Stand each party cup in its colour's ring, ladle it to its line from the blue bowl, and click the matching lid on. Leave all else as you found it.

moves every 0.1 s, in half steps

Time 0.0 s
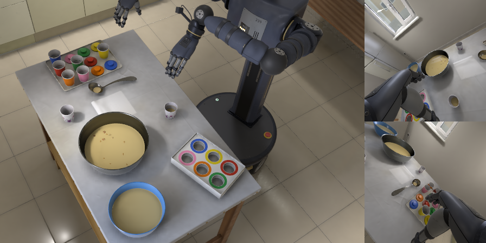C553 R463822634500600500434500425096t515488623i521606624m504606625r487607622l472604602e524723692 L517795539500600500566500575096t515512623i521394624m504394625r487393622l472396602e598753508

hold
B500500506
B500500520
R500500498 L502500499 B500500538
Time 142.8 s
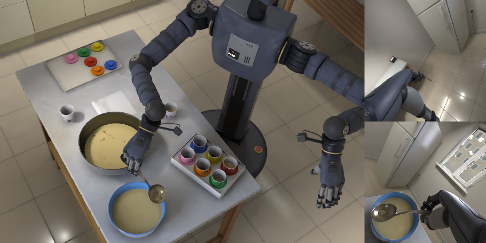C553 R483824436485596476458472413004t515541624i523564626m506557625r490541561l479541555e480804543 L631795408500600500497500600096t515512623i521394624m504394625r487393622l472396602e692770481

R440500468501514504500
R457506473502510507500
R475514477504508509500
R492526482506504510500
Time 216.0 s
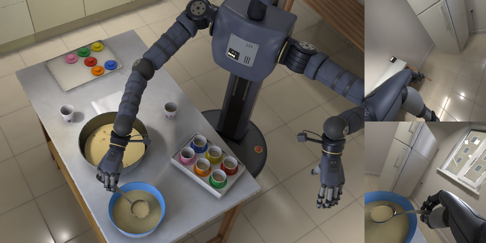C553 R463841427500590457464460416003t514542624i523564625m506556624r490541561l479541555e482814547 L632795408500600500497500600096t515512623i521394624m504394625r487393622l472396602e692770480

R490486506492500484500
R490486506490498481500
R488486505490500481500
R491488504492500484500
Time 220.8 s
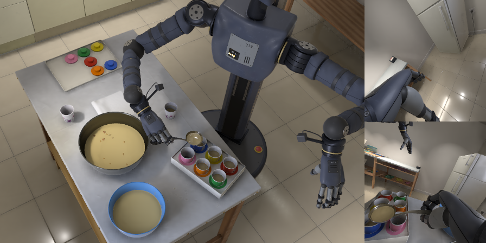C553 R510838478547586481535461415003t514542624i523564625m506556624r490541561l479541555e470823584 L632795408500600500497500600096t515512623i521394624m504394625r487393622l472396602e692770480

hold
hold
hold
hold
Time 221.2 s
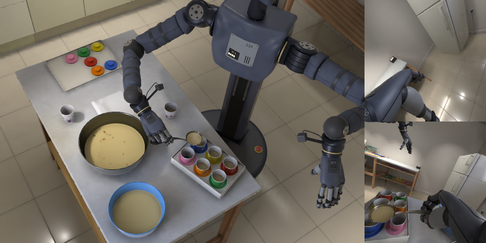C553 R510838478548586481535461415003t514542624i523563625m506556624r490541561l479541555e470823584 L632795408500600500497500600096t515512623i521394624m504394625r487393622l472396602e692770480

hold
hold
hold
R505494503499500504500
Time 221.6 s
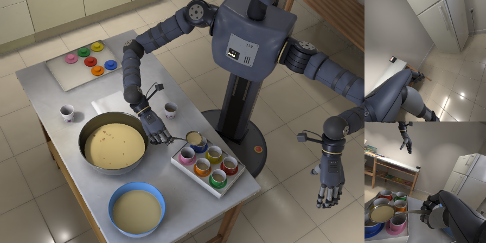C553 R510838478548586481535461415003t514542624i523563625m506556624r490541561l479541555e470823584 L632795408500600500497500600096t515512623i521394624m504394625r487393622l472396602e692770480

R509488506495500511500
R514482510492498516500
R518480511491498520500
R516482508491500518500
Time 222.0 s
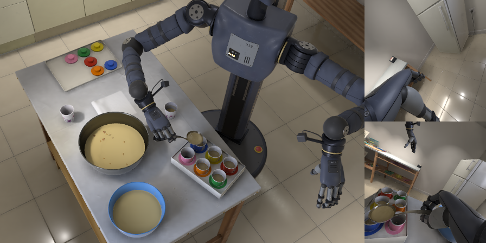C553 R513835480537590477541462417003t514542624i523563625m506556624r490541561l479541555e469821585 L632795408500600500497500600096t515512623i521394624m504394625r487393622l472396602e692770480

R513482507492500515500
R513484505495500513500
R513486505495500513500
R513486507493500513500
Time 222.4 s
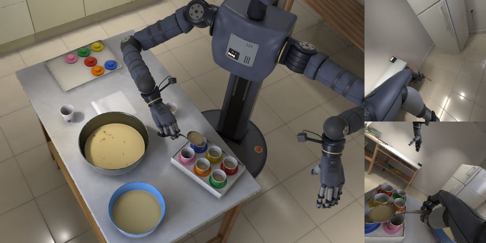C553 R515832481527592473544463419003t514542624i523564625m506556624r490541561l479541555e467819585 L632795408500600500497500600096t515512623i521394624m504394625r487393622l472396602e692770480

R511484507493500513500
R511484505495500513500
R513486505495500511500
R513490507496500509500
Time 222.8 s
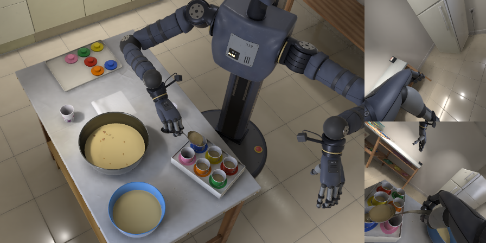C553 R518829482517593467549463421003t514542624i523564625m506556624r490541561l479541555e467818585 L632795408500600500497500600096t515512623i521394624m504394625r487393622l472396602e692770480

R509492506496500507500
R503496503499500506500
R500500500500500500500
R497502497504500493500
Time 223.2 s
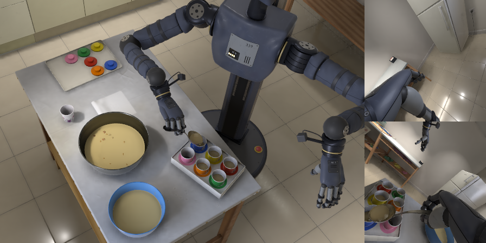C553 R519828482513593466550464421003t514542624i523564625m506556624r490541561l479541555e467818585 L632795408500600500497500600096t515512623i521394624m504394625r487393622l472396602e692770480

R491506496505500489500
R487510495506500483500
R487512495509500482500
R491510496508500485500
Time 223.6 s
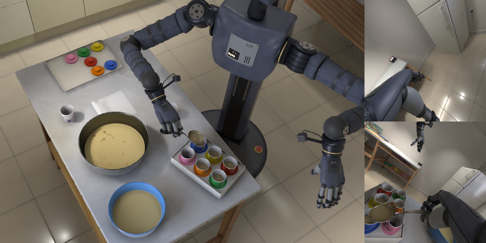C553 R517830482522593470546463420003t514542624i523564625m506556624r490541561l479541555e467818585 L632795408500600500497500600096t515512623i521394624m504394625r487393622l472396602e692770480

R494506499504500493500
R498502500501500496500
R498502500501500496500
R498502500503500497500
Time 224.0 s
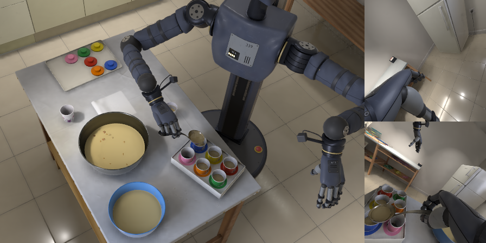C553 R516831481528592472544462419003t514542624i523564625m506556624r490541561l479541555e467819585 L632795408500600500497500600096t515512623i521394624m504394625r487393622l472396602e692770480

R500502500503500497500
R500502500501500496500
R498504500501500496500
R498504500501500496500
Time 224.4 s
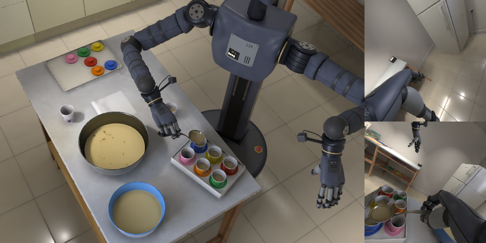C553 R516832481530592473543462418003t514542624i523564625m506556624r490541561l479541555e468819585 L632795408500600500497500600096t515512623i521394624m504394625r487393622l472396602e692770480

R499502498501500496500
R494500492
R487500486
R478498474t502504499m501500500
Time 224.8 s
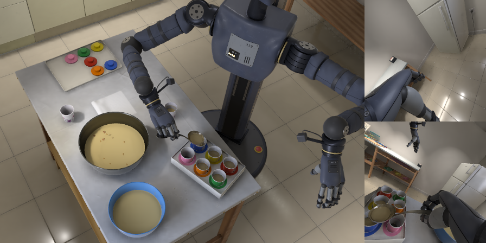C553 R514832479532591474542462418003t514542624i523564625m506556624r490541561l479541555e468820584 L632795408500600500497500600096t515512623i521394624m504394625r487393622l472396602e692770480

R470496464500500502500
R462496453
R459496451499500504500
R465494458499500506500
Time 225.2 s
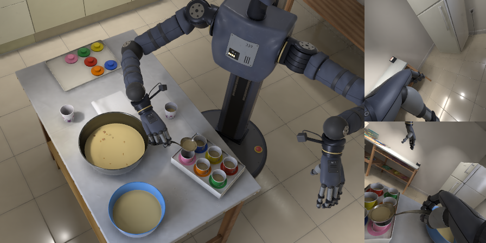C553 R506832470530592474543462418003t514542624i523564625m507556625r490541561l479541555e469819576 L632795408500600500497500600096t515512623i521394624m504394625r487393622l472396602e692770480

R476494471496500507500
R495490486493500511500
R508486500492500516500
R517484506491500520500
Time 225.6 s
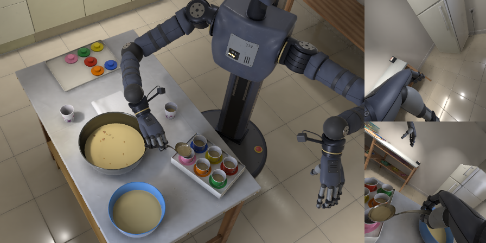C553 R504830466522593470547463420003t514542624i523564625m507556625r490541561l479541555e469817573 L631795408500600500497500600096t515512623i521394624m504394625r487393622l472396602e692770480

R520482509491500520500
R520482511491500520500
R520484511491500518500
R520484509492500516500
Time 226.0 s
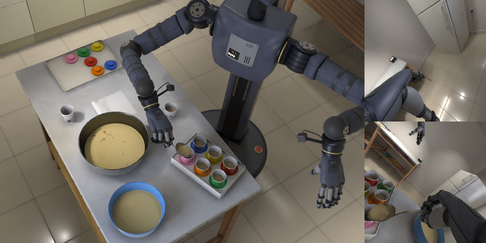C553 R507826468507593464553466422003t515542624i523564625m507556625r490541561l479541555e468815574 L632795408500600500497500600096t515512623i521394624m504394625r487393622l472396602e692770480

R522484510492500516500
R522486512492500516500
R522486512492500516500
R524486512491500518500
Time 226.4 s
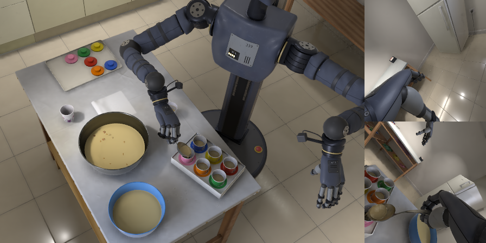C553 R512823469495591458557468424003t515542624i523564625m507556625r490541561l479541555e468815574 L632795408500600500497500600096t515512623i521394624m504394625r487393622l472396602e692770480

R526488513491500520500
R530488514490500522500
R530488514490500522500
R526492513491500518500
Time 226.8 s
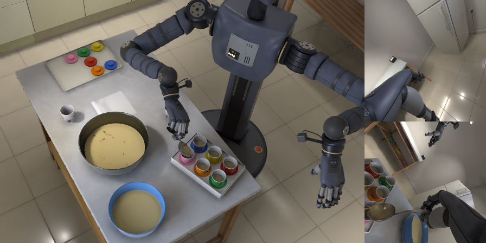C553 R517820472480585451562473426003t515542624i523564625m507556625r490541561l479541555e468815572 L632795408500600500497500600096t515512623i521394624m504394625r487393622l472396602e692770480

R520494509493500513500
R511496505496500507500
Ri501499500m499499500
hold
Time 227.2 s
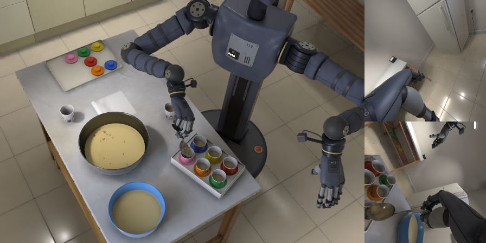C553 R520819473474582449564475427003t515543624i523564625m507556625r490541561l479541555e469815571 L632795408500600500497500600096t515512623i521394624m504394625r487393622l472396602e692770480

hold
hold
hold
hold
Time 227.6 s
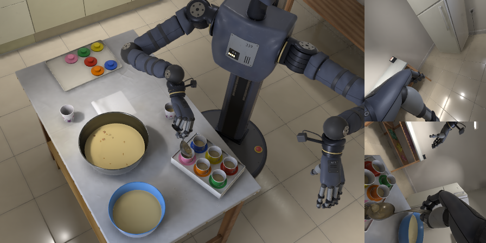C553 R520819473474582449564475427002t515543624i524564625m506556625r490541561l479541555e469815571 L632795408500600500497500600096t515512623i521394624m504394625r487393622l472396602e692770480

R498500501500500498500
R490502498504500493500
R484504492508500485500
R474508487510500478500e489488512
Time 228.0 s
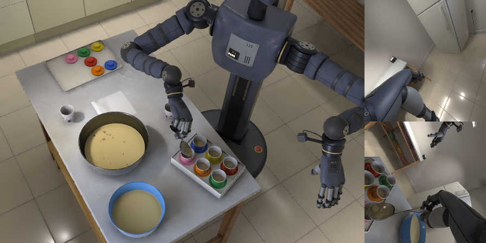C553 R518820472479585451562473427002t515543624i524564625m506556625r490541561l479541555e469815572 L632795408500600500497500600096t515512623i521394624m504394625r487393622l472396602e692770480

R465512485514500470500e488488514
R461514484516500469500
R463514483514500468500
R464512481511504472500
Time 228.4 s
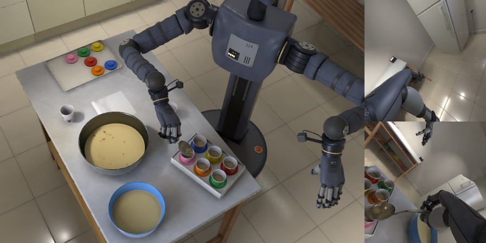C553 R511824469500592460555467423003t515543624i524564625m506556625r490541561l479541555e467813574 L631795408500600500497500600096t515512623i521394624m504394625r487393622l472396602e692770480

R463510476510508476500
R458506471507514481500
R453500464504522484500
R447496456503528486500
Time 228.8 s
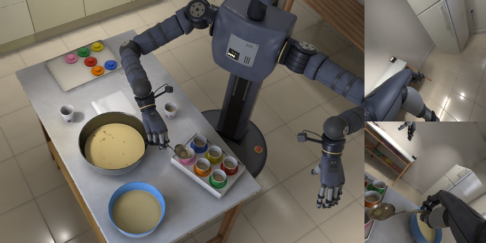C553 R502825463510593465541464416003t515543624i524564625m506556625r490541561l479541555e468814572 L632795408500600500497500600096t515512623i521394624m504394625r487393622l472396602e692770480

R440496450505530489500
R439496446503532495500t499503499i499498500m500498499
R442494444500534500500
R444494443499536504500
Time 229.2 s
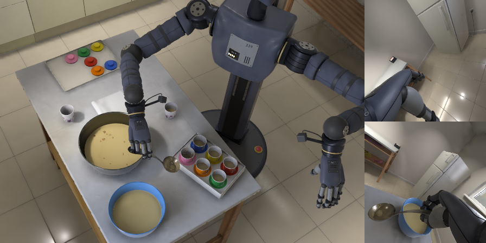C553 R488824451507593465518464408002t514543624i524564626m506556625r490541561l479541555e470813565 L631795408500600500497500600096t515512623i521394624m504394625r487393622l472396602e692770480

R449494442500536506500
R451494442500534506500
R452494443499534506500
R455494441499534506500
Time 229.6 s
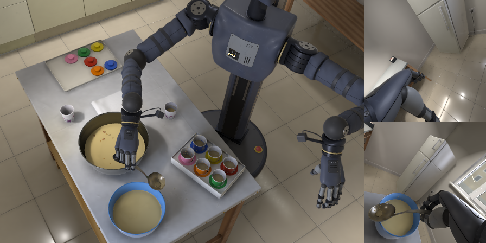C553 R476824438494594465494465407002t514543624i524564626m506556625r490541561l479541555e475810554 L632795408500600500497500600096t515512623i521394624m504394625r487393622l472396602e692770480

R459496442500532506500
R469498451500528506500
R477504459500522506500
R487512468500516508500
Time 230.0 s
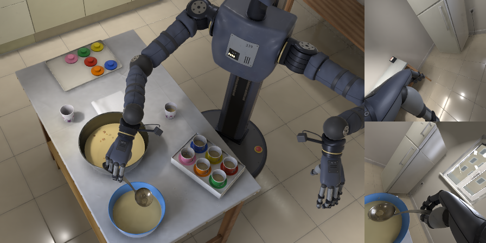C553 R468824428484594468476465409002t514543624i524564626m506556625r490541561l479541555e482806543 L632795408500600500497500600096t515512623i521394624m504394625r487393622l472396602e692770480

R498522477501512511500
R508532484505506514500
R515540489507502514500
R512542493503502511500
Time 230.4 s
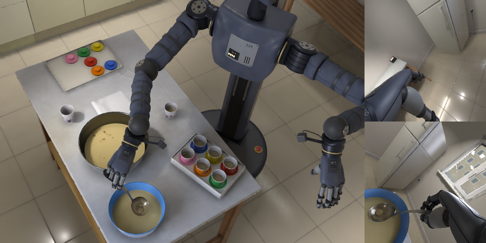C553 R468831424474593473474466409002t514543624i524564626m506556625r490541561l479541555e487807538 L632795408500600500497500600096t515512623i521394624m504394625r487393622l472396602e692770480

R507538496500500506500
R500536502500500500500e501510504
R495536505498500493500
R490534506494500490500
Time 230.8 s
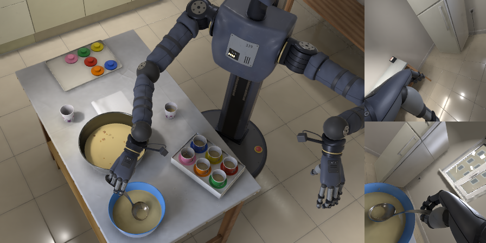C553 R469839423473592473474466410002t514543624i524564626m506556625r490541561l479541555e488809539 L632795408500600500497500600096t515512623i521394624m504394625r487393622l472396602e692770480

R490534506495500488500
R486530507494500484500
R482522508490500481500t501503499i500497499
R479518511489500479500
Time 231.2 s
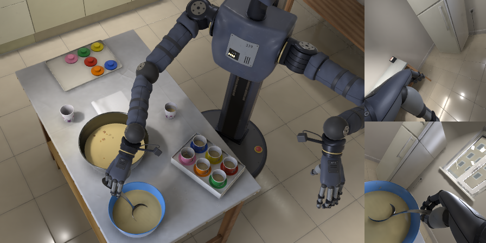C553 R466846425484593468470464412002t514543624i524563626m506556625r490541561l479541555e487813542 L632795408500600500497500600096t515512623i521394624m504394625r487393622l472396602e692770480

R481510510489500479500
R486500507492500482500
R493488504495500488500
R497482503495500495500
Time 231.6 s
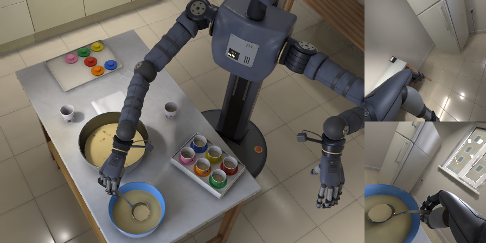C553 R464847426495592462465463414002t514542624i524563625m506556625r490541561l479541555e485814545 L631795408500600500497500600096t515512623i521394624m504394625r487393622l472396602e692770480

R500482502499500498500
R500482500
R500480500
R500482502
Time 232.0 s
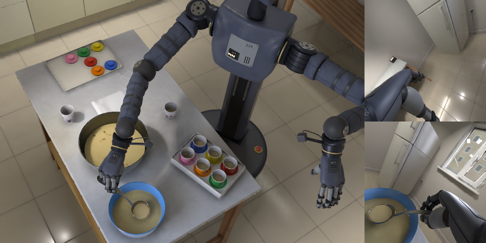C553 R463843426497592461465462414002t514542624i524563625m506556625r490541561l479541555e484813545 L632795408500600500497500600096t515512623i521394624m504394625r487393622l472396602e692770480

R500482502499500498500
R495484503496500491500
R491486504493500486500
R488486505492500484500
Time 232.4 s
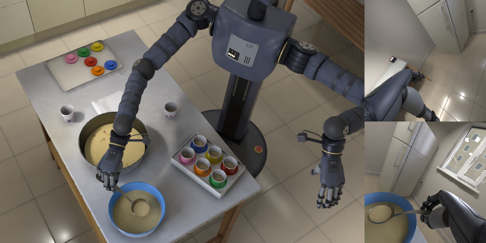C553 R463839426502591458463462415002t514542624i524563625m506556625r490541561l479541555e483813546 L632795408500600500497500600096t515512623i521394624m504394625r487393622l472396602e692770480

R488486507490500481500
R488488507490500481500
R490490506492500482500
R493492502495500488500
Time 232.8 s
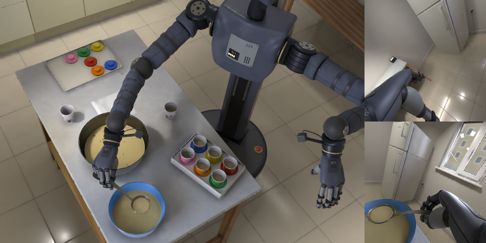C553 R461837428514587452458462418003t514542624i524563625m506556625r490541561l479541555e481813548 L631795408500600500497500600096t515512623i521394624m504394625r487393622l472396602e692770480

R498494501496500493500
hold
R500498502
hold
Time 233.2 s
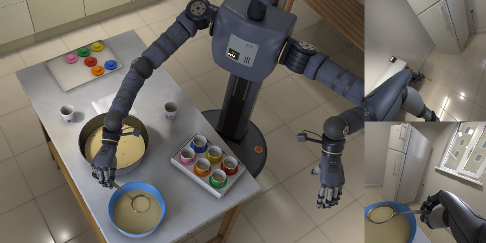C553 R460836428516586451456462419003t514542624i524563625m506556625r490541561l479541555e481814548 L632795408500600500497500600096t515512623i521394624m504394625r487393622l472396602e692770480

hold
hold
hold
hold
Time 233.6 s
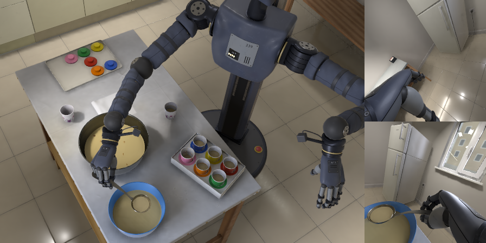C553 R460836428516586451456462419003t514542624i524563625m506556625r490541561l479541555e481814548 L632795408500600500497500600096t515512623i521394624m504394625r487393622l472396602e692770480

hold
hold
hold
hold
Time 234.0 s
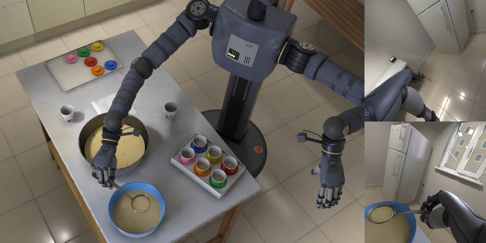C553 R460836428516586451456462419003t514542624i524563625m506556625r490541561l479541555e481814548 L632795408500600500497500600096t515512623i521394624m504394625r487393622l472396602e692770480

R503498505498500501500t502504499
R506496510495500503500
R510496517497498503500e488508522
R515494522e485508527
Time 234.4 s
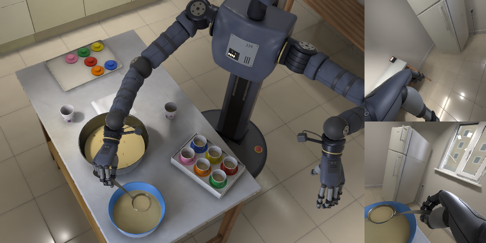C553 R462836430515585449458459419003t514542624i524563625m506556625r490541561l479541555e480815551 L632795408500600500497500600096t515512623i521394624m504394625r487393622l472396602e692770480

R519492530500496502500
R524492537501492502500
R525492539504486501500
R526494537504482499500
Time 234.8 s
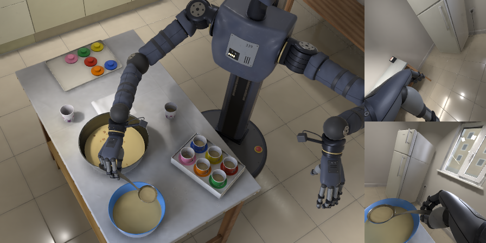C553 R467834437516586452463460416003t514542624i524563625m506556625r490541561l479541555e476817559 L632795408500600500497500600096t515512623i521394624m504394625r487393622l472396602e692770480

R526496535502476499500
R528498536500472498500
R530500536500470500500
R532500537498470500500
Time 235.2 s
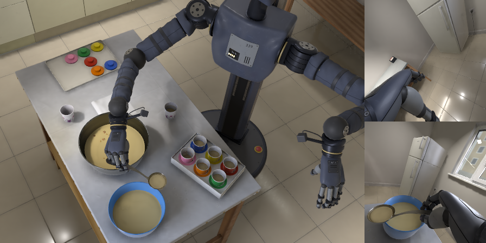C553 R473834445525587457481461410003t514542624i524563625m506556625r490541561l479541555e472817565 L632795408500600500497500600096t515512623i521394624m504394625r487393622l472396602e692770480

R536502538499470498500
R537504540500470498500
R541508543502470499500
R543508544505472497500
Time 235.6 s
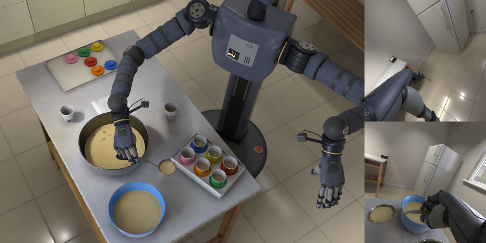C553 R482835454534586463502461408003t514542624i524563625m506556625r490541561l479541555e471819571 L632795408500600500497500600096t515512623i521394624m504394625r487393622l472396602e692770480

R545510544505474497500
R541510541503476497500
R536510536503480497500
R530506530500482498500e497502514
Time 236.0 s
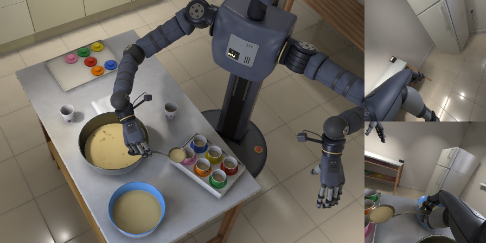C553 R492837463542587473517463409003t514542624i524563625m506555625r490541561l479541555e471821575 L632795408500600500497500600096t515512623i521394624m504394625r487393622l472396602e692770480

R525502525498486500500
R518498519496492501500
R510498511
R503498503500498500500
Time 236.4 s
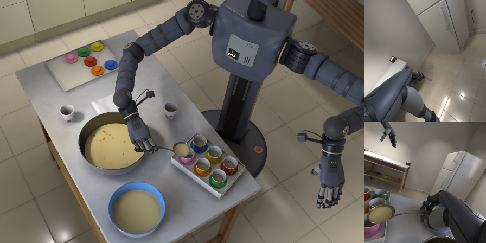C553 R496837467543586473524461411003t514542624i524563625m506555625r490541561l479541555e470822578 L632795408500600500497500600096t515512623i521394624m504394625r487393622l472396602e692770480

hold
hold
hold
hold
